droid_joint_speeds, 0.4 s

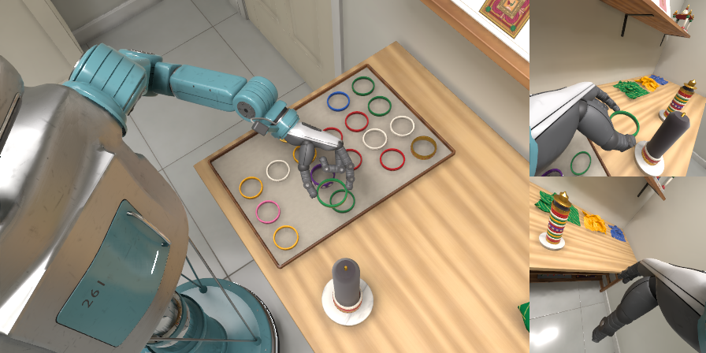R joints 42 48 -26 103 49 -81 20, 526 -316 306, 0 0 -100, 99 15 0, 96, tips 15 -12 123, 21 106 124, 4 106 125. L joints -35 31 23 132 52 -39 51, 358 317 235, 43 -67 -60, -84 -54 0, 36, tips 16 -11 124, 15 -80 126, 6 -44 65. Torso joints 437. Base. Camera 536 -84 1119, -31 38 -87, 91 38 -15

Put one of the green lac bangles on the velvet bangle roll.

[0.00, 0.00, 0.00, 0.00, 0.00, 0.00, 0.00, 0.00, 0.000, 0.000, 0.000, 0.000, 0.000, 0.000, 0.000, 0.000, 0.000, 0.77, -0.27, -0.62, 0.21, -0.79, -0.70, 0.47, 0.78, 0.000, 0.000, 0.000, 0.000, 0.000, 0.000, 0.000, 0.000, 0.000, 0.000, 0.000, 0.000, 0.000]
